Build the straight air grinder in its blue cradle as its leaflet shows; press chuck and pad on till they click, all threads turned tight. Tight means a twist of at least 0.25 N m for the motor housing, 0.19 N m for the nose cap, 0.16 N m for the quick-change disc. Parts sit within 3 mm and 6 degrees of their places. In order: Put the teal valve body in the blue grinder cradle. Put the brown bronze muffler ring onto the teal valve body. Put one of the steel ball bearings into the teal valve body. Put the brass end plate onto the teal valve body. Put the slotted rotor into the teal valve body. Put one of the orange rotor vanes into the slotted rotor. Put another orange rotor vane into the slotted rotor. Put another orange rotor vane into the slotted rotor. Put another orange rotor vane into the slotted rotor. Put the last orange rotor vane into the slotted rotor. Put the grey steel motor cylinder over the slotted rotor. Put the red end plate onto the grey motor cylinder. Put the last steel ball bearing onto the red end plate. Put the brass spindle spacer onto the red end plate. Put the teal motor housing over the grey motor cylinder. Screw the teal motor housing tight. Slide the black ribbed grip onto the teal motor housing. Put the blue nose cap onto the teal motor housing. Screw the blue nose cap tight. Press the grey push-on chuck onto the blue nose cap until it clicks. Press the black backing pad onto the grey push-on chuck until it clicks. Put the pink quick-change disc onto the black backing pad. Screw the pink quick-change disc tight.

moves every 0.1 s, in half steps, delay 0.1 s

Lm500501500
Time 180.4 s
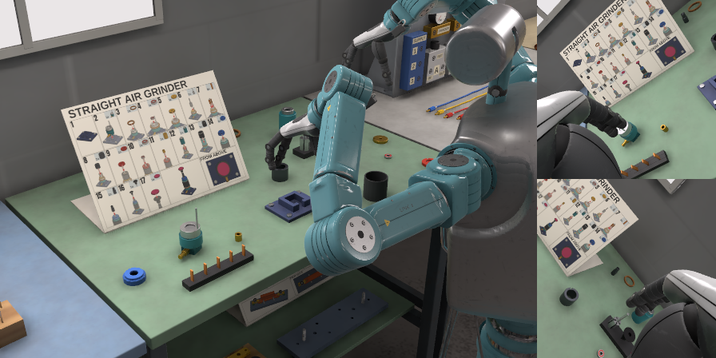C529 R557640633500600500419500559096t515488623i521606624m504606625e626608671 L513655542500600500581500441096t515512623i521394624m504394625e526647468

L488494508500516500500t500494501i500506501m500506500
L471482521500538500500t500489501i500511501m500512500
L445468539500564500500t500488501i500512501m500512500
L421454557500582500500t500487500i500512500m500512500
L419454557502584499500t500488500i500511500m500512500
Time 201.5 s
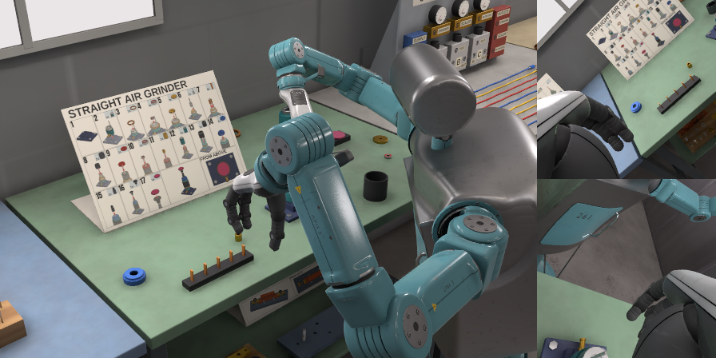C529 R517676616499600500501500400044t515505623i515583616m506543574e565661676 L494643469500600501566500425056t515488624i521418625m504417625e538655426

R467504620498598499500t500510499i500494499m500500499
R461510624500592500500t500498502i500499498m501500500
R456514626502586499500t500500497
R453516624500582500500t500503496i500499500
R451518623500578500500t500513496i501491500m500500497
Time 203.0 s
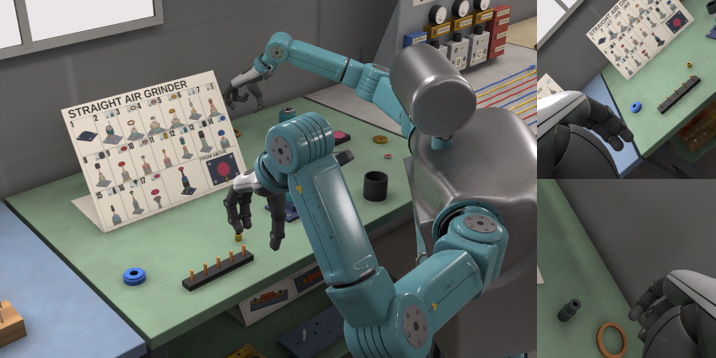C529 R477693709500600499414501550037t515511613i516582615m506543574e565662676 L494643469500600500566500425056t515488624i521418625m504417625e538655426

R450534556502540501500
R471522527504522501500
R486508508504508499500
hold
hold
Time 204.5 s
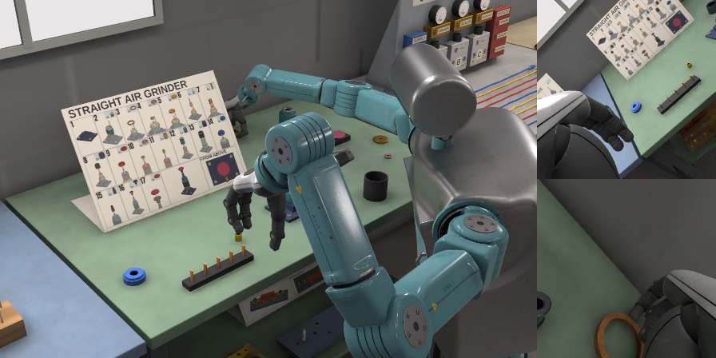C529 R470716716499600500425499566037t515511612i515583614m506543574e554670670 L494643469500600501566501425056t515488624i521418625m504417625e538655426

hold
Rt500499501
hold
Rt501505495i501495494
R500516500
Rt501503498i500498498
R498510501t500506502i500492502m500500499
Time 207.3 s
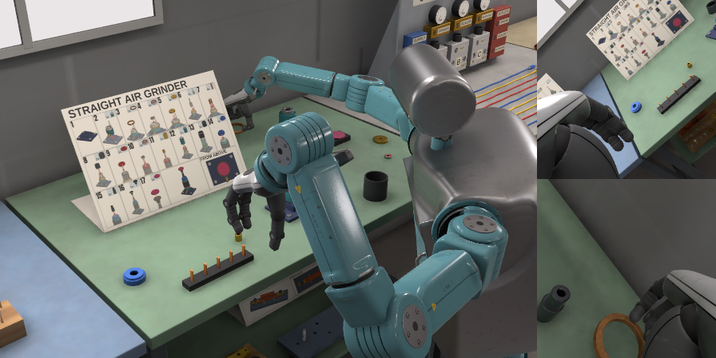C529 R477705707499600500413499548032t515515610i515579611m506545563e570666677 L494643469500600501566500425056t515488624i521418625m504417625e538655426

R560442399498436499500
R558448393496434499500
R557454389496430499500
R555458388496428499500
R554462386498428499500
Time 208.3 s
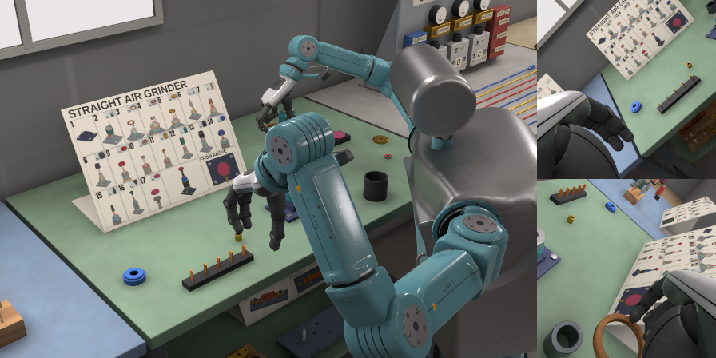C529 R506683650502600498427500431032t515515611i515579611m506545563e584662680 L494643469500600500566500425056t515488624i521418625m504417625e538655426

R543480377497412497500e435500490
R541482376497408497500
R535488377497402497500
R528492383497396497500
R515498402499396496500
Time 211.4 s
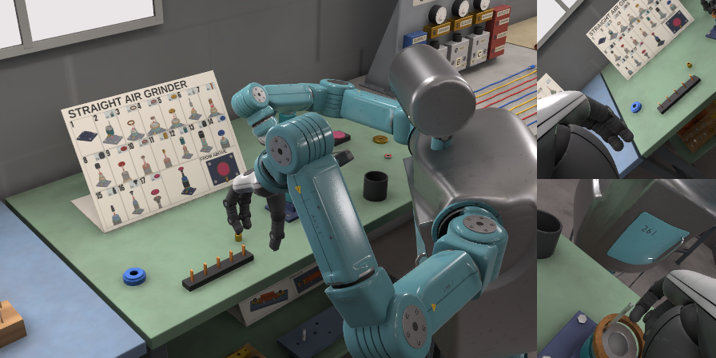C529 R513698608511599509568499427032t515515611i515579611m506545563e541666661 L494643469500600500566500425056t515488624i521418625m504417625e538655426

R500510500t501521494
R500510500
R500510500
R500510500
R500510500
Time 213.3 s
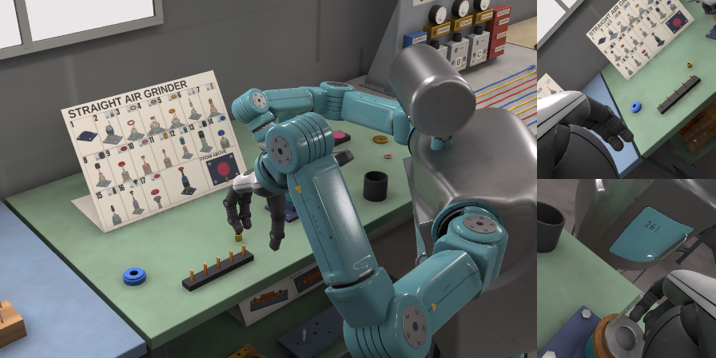C529 R513701608511599509568499427032t515515610i515579612m506545563e542667662 L494643469500600500566500425056t515488624i521418625m504417625e538655426

hold
hold
R500502500
R502504499
R501508498499500498500
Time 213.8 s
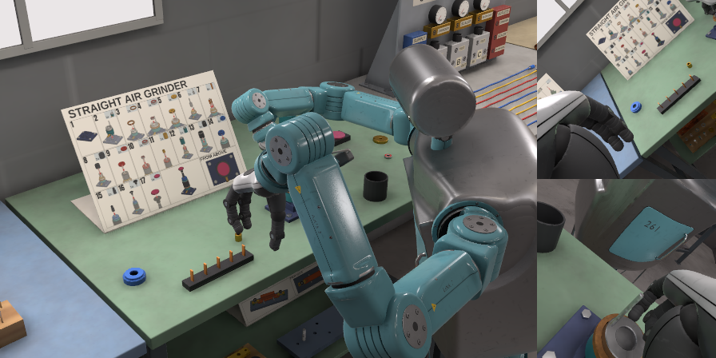C529 R513701608511599509568499427031t514516610i517579612m506545563e542668662 L494643469500600500566500425056t515488624i521418625m504417625e538655426

R499508498
R500506500
R500500500
hold
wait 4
Rt501512498i501487497
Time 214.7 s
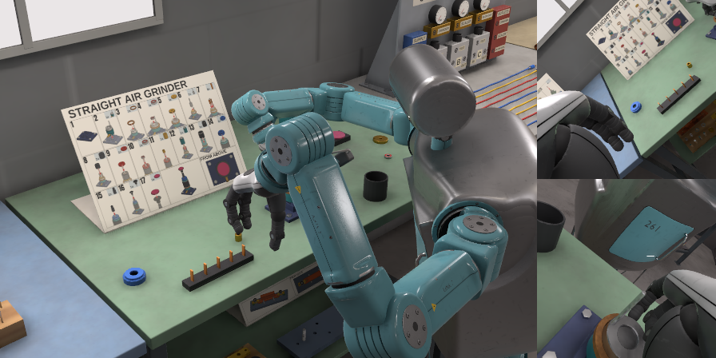C529 R513702608512599509568498427032t514515610i517579612m506545563e542668662 L494643469500600500566500425056t515488624i521418625m504417625e538655426

R500498500t500501500i500499500
Rt500499502i500501502
Rt499498503i500502503
Rt499498503i500503504
Rt498498505i500503505
Rt500498504
R500498500
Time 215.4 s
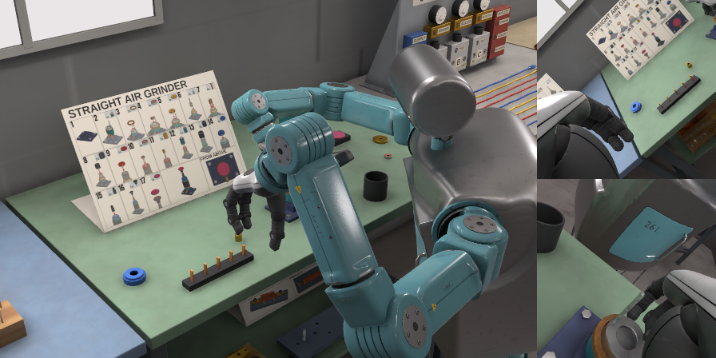C529 R513701608512599509568498427037t513512615i516583618m506545563e542668661 L494643469500600500566500425056t515488624i521418625m504417625e538655426

R500478500i500499500
R499456498t501500500
R501438498t501499500i500500499m500499504
R500432500t501498500i499502499m500499507
R496434501500510500500t501498500m500499507
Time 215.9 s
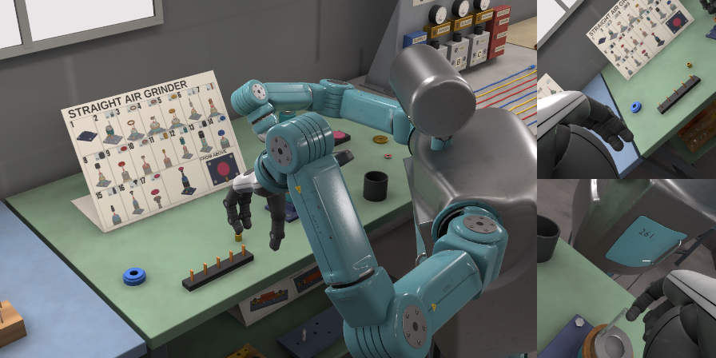C529 R513692607512599509568498427037t514511617i516583618m506544565e540663660 L494643469500600500566500425056t515488624i521418625m504417625e538655426

R490446503501524502500t501498500m500500506
R469472509497550505500m500500504e522482519
R448500515496574507500m500500503e539494532
R433528522497588511500t500499500e546506536
R425546522499594511500e548516536
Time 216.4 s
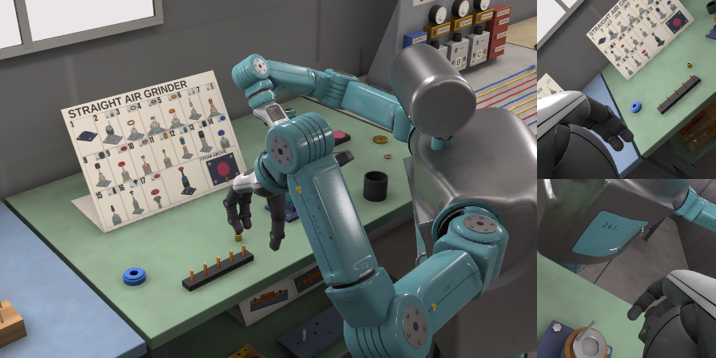C529 R505684609510599503533499406040t515509617i516585618m506543573e546660665 L494643469500600500566500425056t515488624i521418625m504417625e538655426

R425560522501596512500e549518533
R431566520501592512500e546518528
R448560515503576512500e540514524
R469548507502558508500
R484528503502532506500
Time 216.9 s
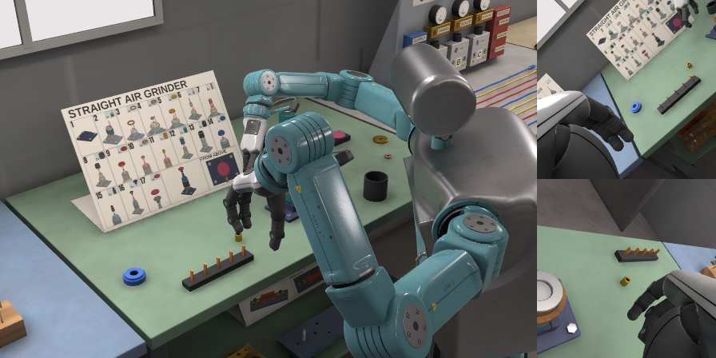C529 R489698614502600500458501409041t515508617i516585618m506543574e556664672 L494643469500600500566500425056t515488624i521418625m504417625e538655426

hold
hold
R500502500
hold
hold
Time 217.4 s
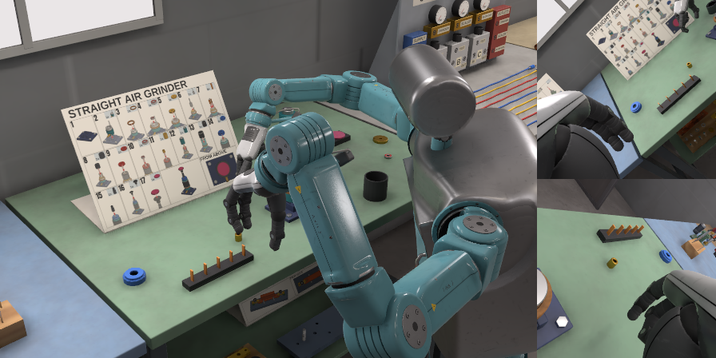C529 R487701614500600501450501413041t515508617i516585618m506543574e557665672 L494643469500600500566500425056t515488624i521418625m504417625e537655426

B500500499
B500500493
B500500480
B500500466
B500500453
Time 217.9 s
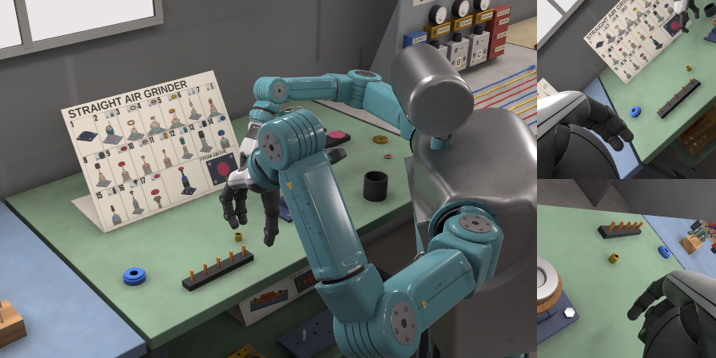C529 R491701622500600501445501416041t515508617i516585618m506543574e564665676 L490643476500600501561500421056t515488624i521418625m504417625e531655431

B500500443
B500500435
B500499430
B500499428
B500500429
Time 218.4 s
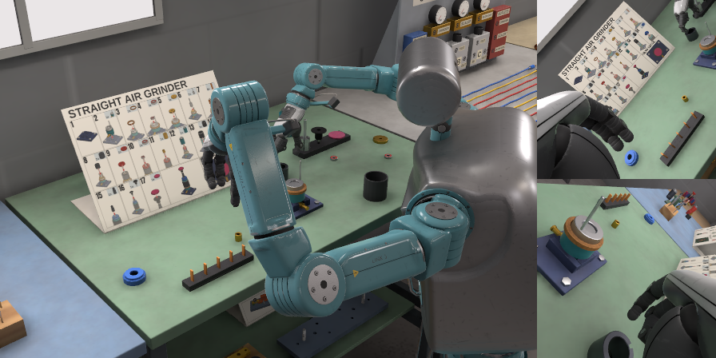C529 R515701652500600501426500433041t515508617i516585618m506543574e599665686 L478643512500600500540500408056t515488624i521418625m504417625e506655457

B500500433
B500500440
B500500450
B500500461
R499500498 B500500474
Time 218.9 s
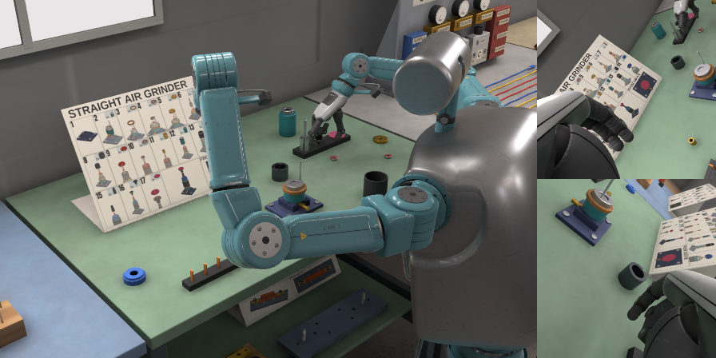C529 R541701672500600501414500450041t515508617i516585618m506543574e630665688 L474643543500600500520500402056t515488624i521418625m504417625e490655484

B500500488
hold
hold
hold
hold
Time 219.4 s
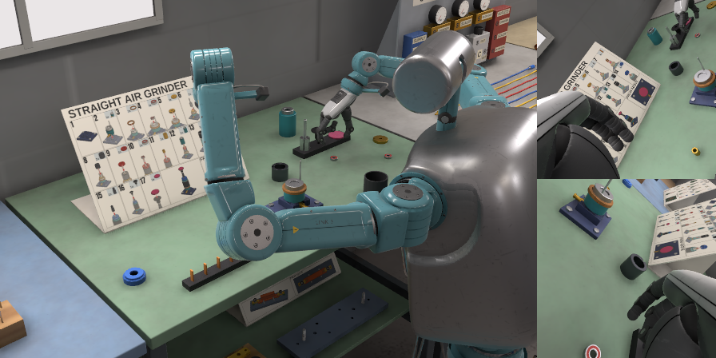C529 R543701674500600501413501452041t515508617i516585618m506543574e633665687 L474643546500600500518500402056t515488624i521418625m504417625e489655486

R500506500t500501498i500499497
R500512500t501507490i501493490
R498520501t501512490i501488491
R498526501t501511493i501489494
R498530501t501506499i500498500
R500532500t500504498i500495498m500500499
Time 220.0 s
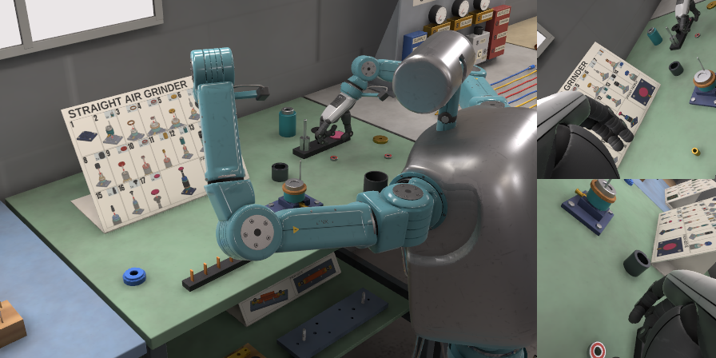C529 R543705674500600501413501451023t516520607i517572608m506543574e633666687 L474643546500600500518500402056t515488624i521418625m504417625e489655486

R500532500t500499499i500497499m500500501
R500530500t500501499
R500526500t500501500
R500522500i500499500
R500518500t500506498i501493498m500500498
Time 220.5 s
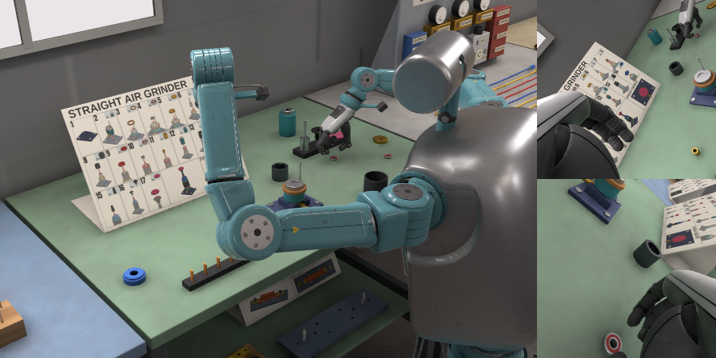C529 R543713674500600501413501452019t516523606i517570607m506543575e634669687 L474643546500600500518500402056t515488624i521418625m504417625e489655486

R500516500t501501500i500500501m500501500
R500512500
R500510500m500500501
R500512500
R500512500
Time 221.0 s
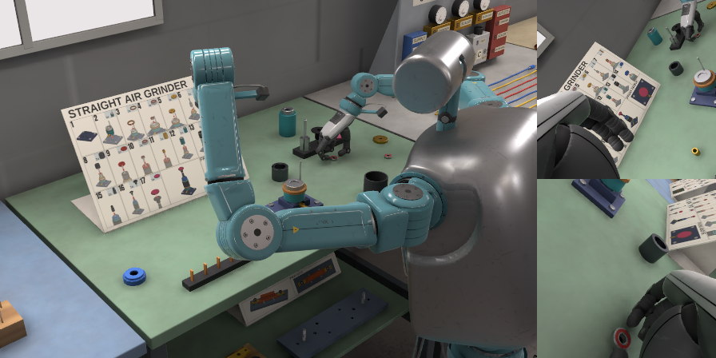C529 R543717674500600501413501452017t517524606i517569608m506544575e634670687 L474643546500600500518500402056t515488624i521418625m504417625e489655486

hold
R500504500
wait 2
Rt500505500i500496500
hold
Ri500496500
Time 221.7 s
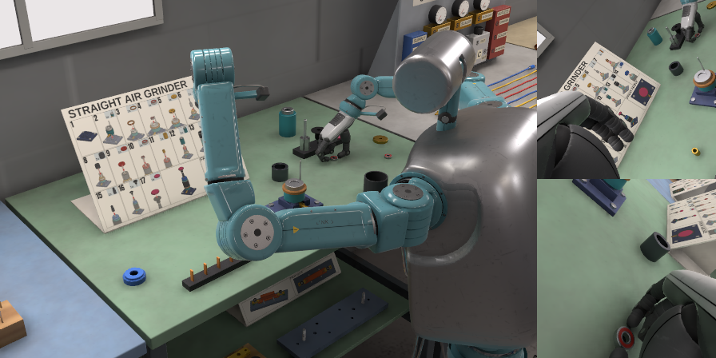C529 R543718673500600500412500452012t517527606i517566607m506543574e634671687 L474643546500600500518500402056t515488624i521418625m504417625e489655486

Rt500502500i500496501
Rt500502500i500496501
Rt500502500i500496501
Rt500499500i500500501
Rt500502499i500497499m500500499
Rt501507497i501493497m500500497
Rt501510496i502491495
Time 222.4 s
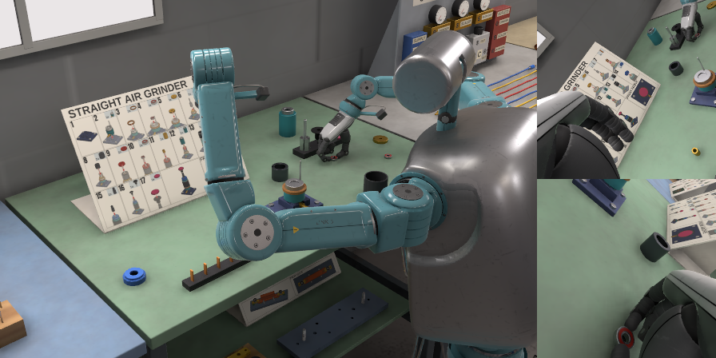C529 R543717673500600500413500452008t517530606i518562607m506543574e634671687 L474643546500600500518500402056t515488624i521418625m504417625e489655486

R500494500500496500500m500500497
R499474498500490500500t501510496i502489495m500500497
R490450480500476500500m500500497
R477432450500458500500m500500497e447478503
R465426425500444500500m500500497
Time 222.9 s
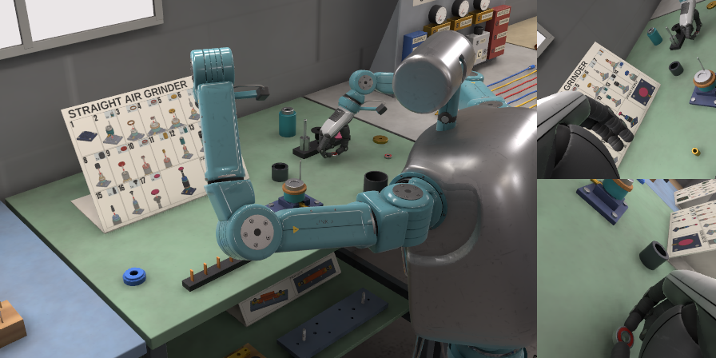C529 R542711671500600500419500441007t518531607i518562608m506543569e628668687 L474643546500600500518500402056t515488624i521418625m504417625e489655486

R460426412500440500500
R456432407499442498500m500500497
R453436403499442498500
R452440400500442500500e385468465
R451444398500442500500m500501498e388464454
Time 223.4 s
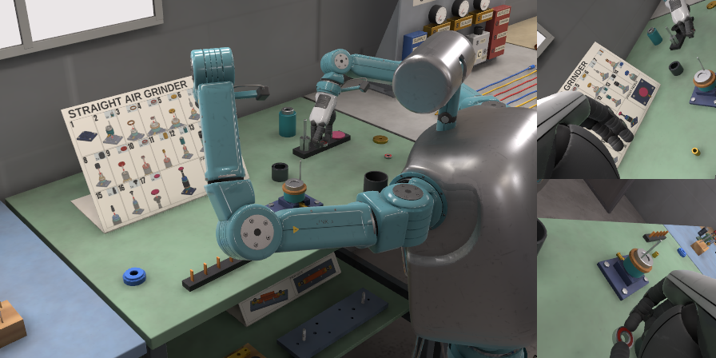C529 R531692647500600500460500408007t518531607i518562608m506543565e601662682 L474643546500600500518500402056t515488624i521418625m504417625e489655486

R453448397500442500500
R451454396500440500500
R450462394500438500500
R450474392500432500500
R458492408500436500500e409476387
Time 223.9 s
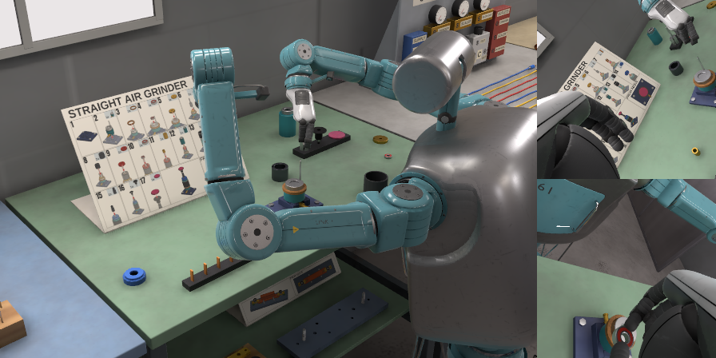C529 R518680620500600500515500401007t518531607i518562608m506544563e571654660 L474643546500600500518500402056t515488624i521418625m504417625e489655486

R471516436501446502500e441486411
R484524465501464502500e469494444
hold
hold
R500500500
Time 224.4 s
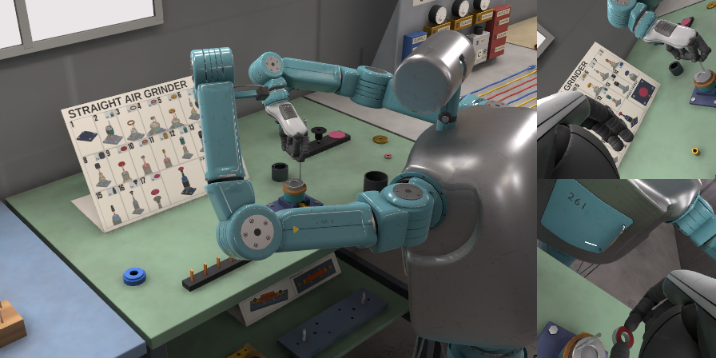C529 R513683607500600500548500412007t518531607i518562608m506544563e562652647 L474643546500600500518500402056t515488624i521418625m504417625e489655486

hold
hold
hold
R502510499502500499500
R501524498504500499500
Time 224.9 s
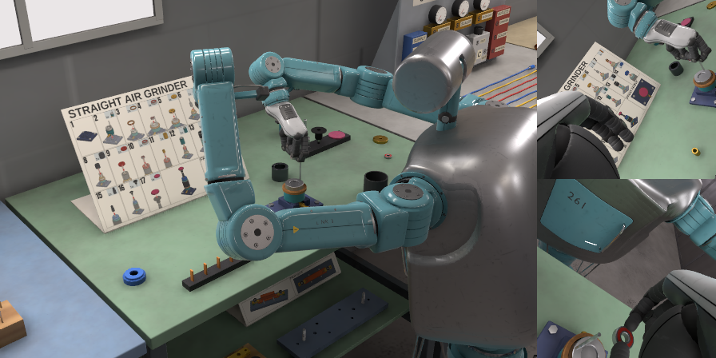C529 R513683607500600500547500412007t518531607i518562608m506544563e562653647 L474643546500600500518500402056t515488624i521418625m504417625e489655486

R502542499
R500554500
R500558500
R500554500
R500534500
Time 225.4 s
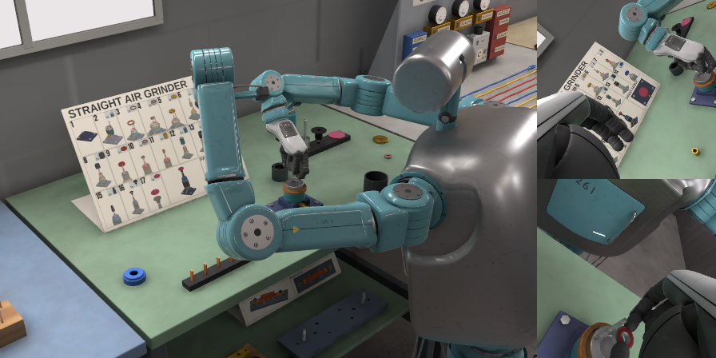C529 R513696607501600502547501412007t518531607i518562608m506544563e563660649 L474643546500600500518500402056t515488624i521418625m504417625e489655486

hold
hold
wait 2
R499500498502500501500
R499502496
R499504496
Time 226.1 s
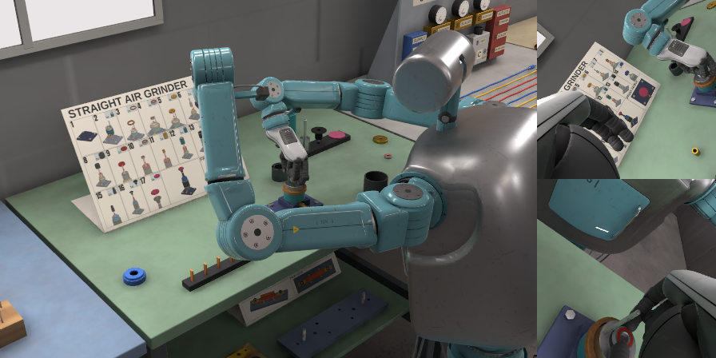C529 R513698607500600503547502412007t518531607i518562608m506544563e563661649 L474643546500600500518500402056t515488624i521418625m504417625e489655486

R499508498
R500508500
R501506502
hold
hold
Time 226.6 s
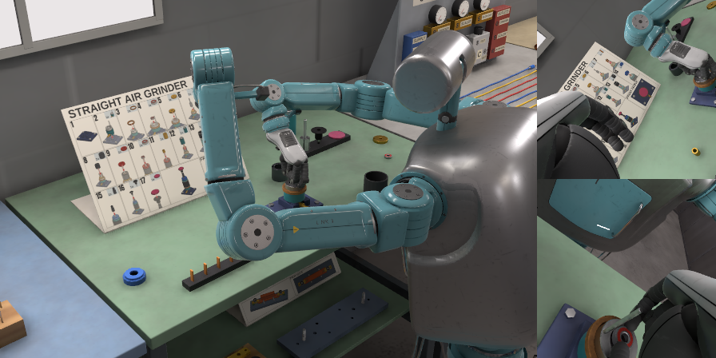C529 R513699607500600503547502412007t518531607i518562608m506544563e563662649 L474643546500600500518500402056t515488624i521418625m504417625e489655486

Rt500505498i501494498
R500502500t500499500i500499500e501492502
Ri500501500
Rt500498500i500502500
Rt500498500i500503500
Rt500497500i500504500
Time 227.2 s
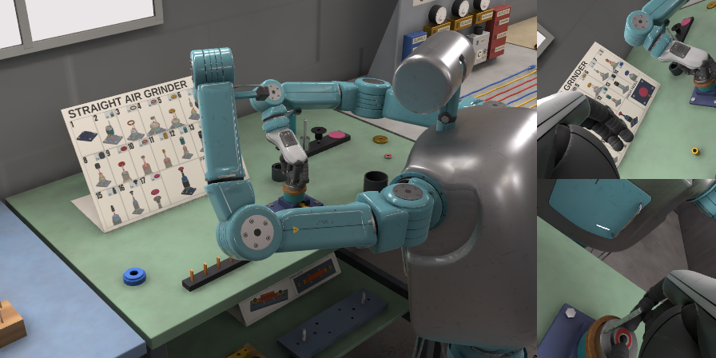C529 R513699607500600503547502412009t518529607i518562607m506544563e563661649 L474643546500600500518500402056t515488624i521418625m504417625e489655486

Rt499492501i498511500m500499504
R500496500t498490501i498518500m500500506
R500476500t497491500i497518499m500500507
R500450500t498493500i499509500m500500506
R500432500i500500501m500500505
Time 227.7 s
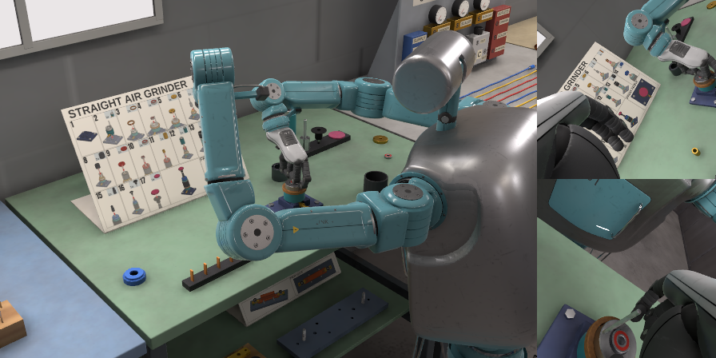C529 R513696607500600503547502412030t516518607i516582607m506544570e563658649 L474643546500600500518500402056t515488624i521418625m504417625e489655486

R500430500500504500500t500498500i500496501
R507444510500526500500m500500502
R517462524500554500500e547484568
R533478549498580501500e582494607
R549490569498596501500e616498624
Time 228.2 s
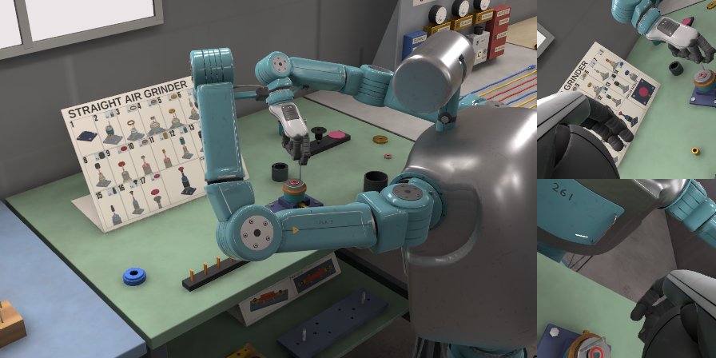C529 R515682610500600503523503403031t516515607i516579608m506544574e571653660 L474643546500600500518500402056t515488624i521418625m504417625e489655486

R560498584498602501500e642500621
R569502592496604501500e655498602
R572508598496604501500e663496579
R574512601498604499500
R576514603498604499500
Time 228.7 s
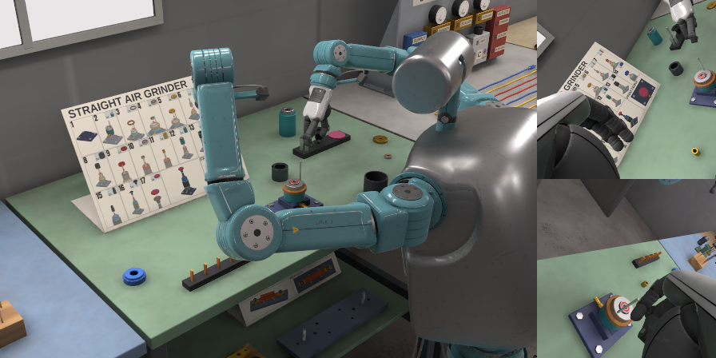C529 R532682634501600501435502424031t516515607i516579608m506544574e611652684 L474643546500600500518500402056t515488624i521418625m504417625e489655486

R577516605498602501500
R577518605498602501500
R577518605500602500500
R575522605499602498500
R575524605499604498500
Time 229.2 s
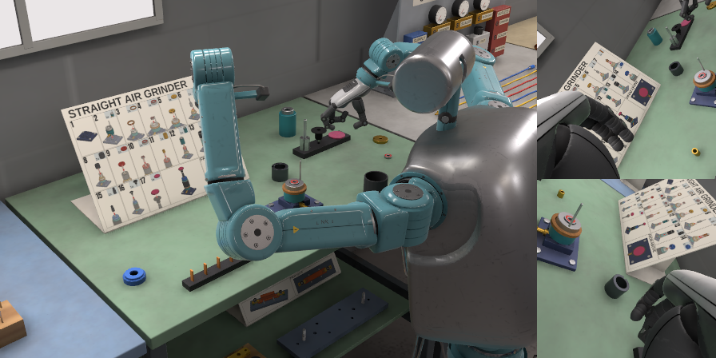C529 R551687661500600500400500506031t516515607i516579608m506544574e644655685 L474643546500600500518500402056t515488624i521418625m504417625e489655486

R574524603500604500500
R572524602502604499500
R571526600501604498500
R568528597501606498500e510500499
R561530588501606498500
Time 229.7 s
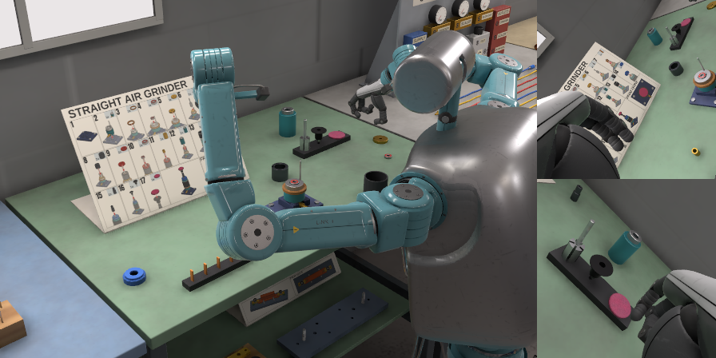C529 R570693688499600499446500584031t516515607i516579608m506544574e655659682 L474643546500600500518500402056t515488624i521418625m504417625e489655486

R554528576501602498500
R537526554501586496500
R522520533501566498500
R508512514501538498500
hold
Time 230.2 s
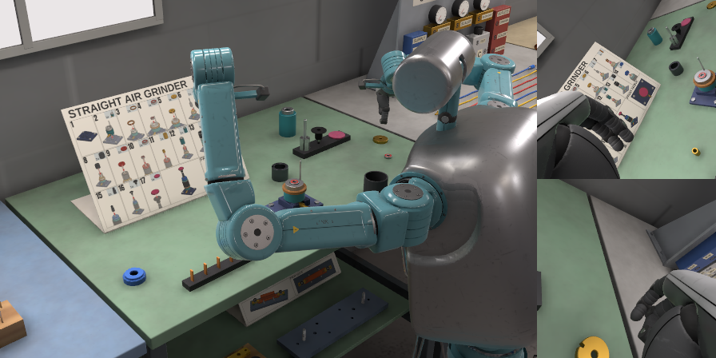C529 R581699703499600500518500598031t516515607i516579608m506544574e649659685 L474643546500600500518500402056t515488624i521418625m504417625e489655486

hold
hold
hold
R500522500
R502544499498500499500
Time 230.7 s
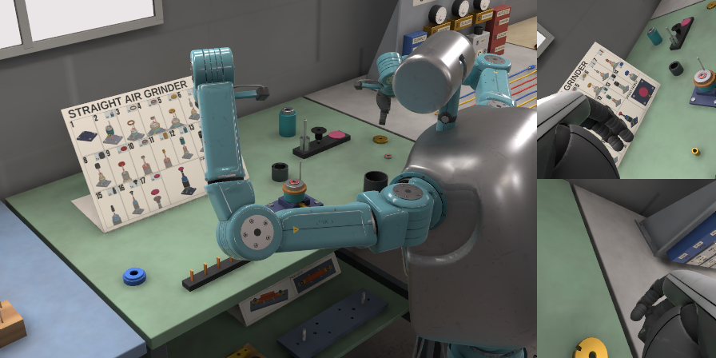C529 R581701703500600501521499598031t516515607i516579608m506544574e648659685 L474643546500600500518500402056t515488624i521418625m504417625e489655486

R502562499
R500568500
R500564500
R500552500
R500530500
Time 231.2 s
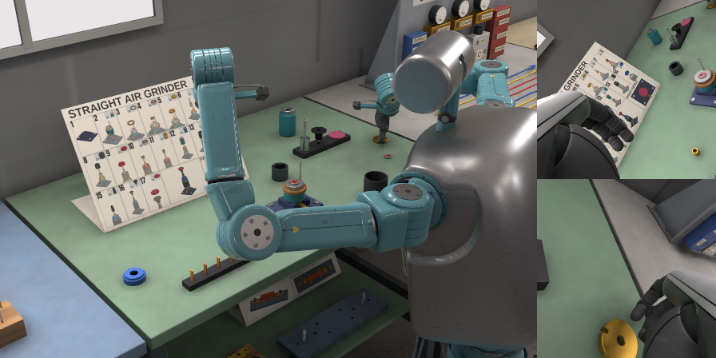C529 R581717703501600499521500598031t516515607i516579608m506544574e648663685 L474643546500600500518500402056t515488624i521418625m504417625e489655486

hold
Rt501500500
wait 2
Rt501504499i500495500
Ri501495500
R502508499t501505499
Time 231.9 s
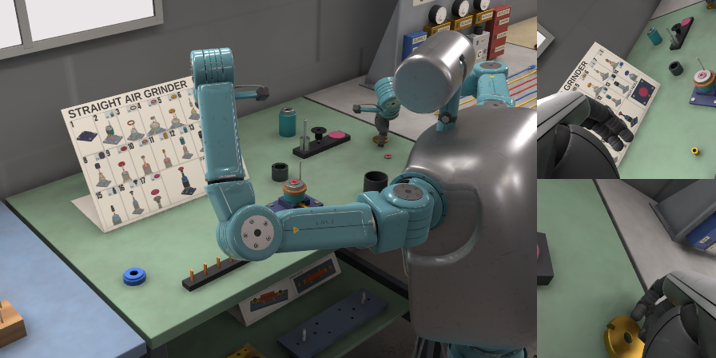C529 R581717703500600500521500598027t516518606i516576607m506544574e648664685 L474643546500600500518500402056t515488624i521418625m504417625e489655486

Rt501500500i500496501
Ri500500501
Rt500503500i500497500m500500499
Rt501508499i501493499m500500497
Rt501511498i502490497
R499496498498498501500m500500497
R499480496498490501500t500510498i501490498m500500497
R490460486500468500500t501510498m500500497
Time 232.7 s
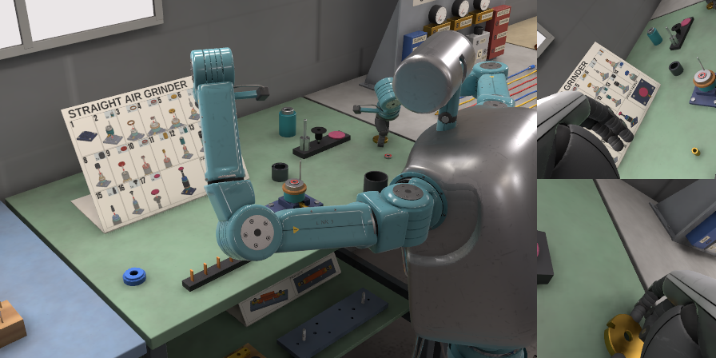C529 R581717702500600499519501598023t516520606i517573606m506544570e649663685 L474643546500600500518500402056t515488624i521418625m504417625e489655486

R476450469500438500500m500500497
R462448449500414500500
R451448431500402500500m500500497e524486491
R440448417500400500500e512482497
R434448409498398501500m500500497
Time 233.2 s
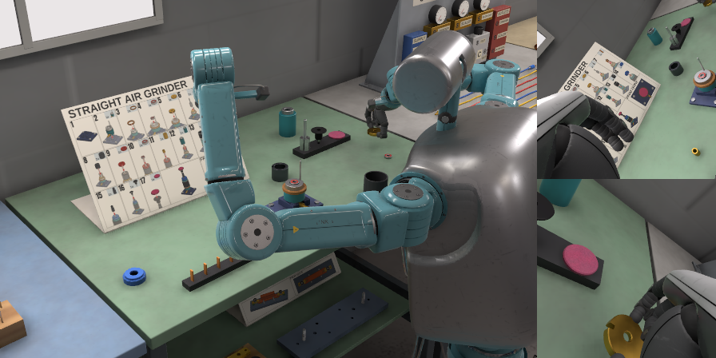C529 R572704690501600500455501589023t517521607i517573607m506544566e655660683 L474643546500600500518500402056t515488624i521418625m504417625e489655486

R431452406498398501500
R430454404499398502500
R428456402499400502500t500510497m500501499
R427458401498402501500e425474516
R427460401498402501500e412470513
